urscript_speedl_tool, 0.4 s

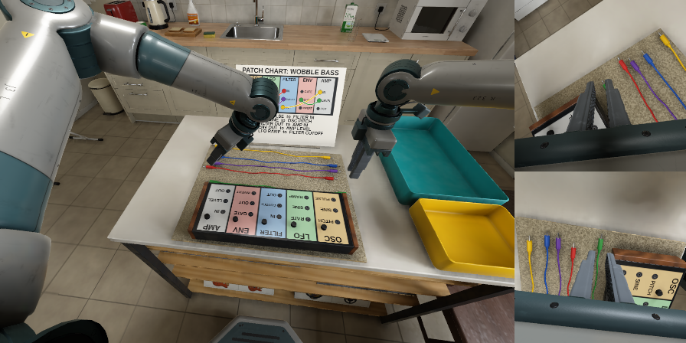R 282 436 402, 1 100 0, -11 0 -99, 18. L -130 426 445, -54 82 18, 48 13 87, 18. Base. Head 6 47. Camera 564, 0 74 68, 100 0 0

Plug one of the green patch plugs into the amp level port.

speedl(in_tool([0.000, 0.000, 0.040, 0.00, 0.00, 0.00]), a=5) # right
rq_move(219) # right
speedl(in_tool([-0.046, 0.012, 0.108, 0.25, 0.25, -0.59]), a=5) # left
rq_move(220) # left
set_base([0.000, 0.000, 0.000])
set_head([0.00, 0.00])
